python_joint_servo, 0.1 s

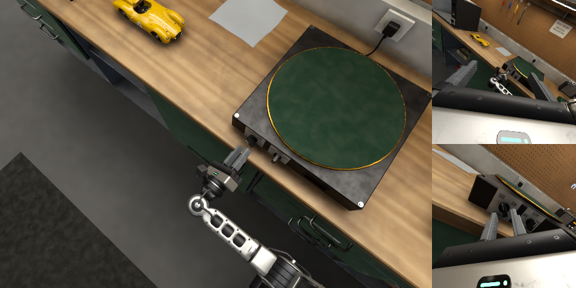R joints 25 -2 1 68 -93 -90 -138, 481 -417 916, 0 -100 0, -71 0 70, 28. L joints 81 59 -66 139 57 -30 -127, 388 19 1212, 49 -86 -14, -83 -51 20, 110. Torso joints 430. Camera 390 -212 1653, 22 -22 -95, -77 -63 -3
right.servo_j([0.430, -0.043, 0.016, 1.193, -1.619, -1.572, -2.404])
right.gripper.move(0.028)
left.servo_j([1.416, 1.031, -1.144, 2.423, 0.998, -0.520, -2.209])
left.gripper.move(0.110)
torso.move(0.430)

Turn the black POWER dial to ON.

right.servo_j([0.427, -0.028, 0.026, 1.198, -1.609, -1.557, -2.406])
right.gripper.move(0.025)
left.servo_j([1.416, 1.030, -1.144, 2.423, 0.997, -0.521, -2.208])
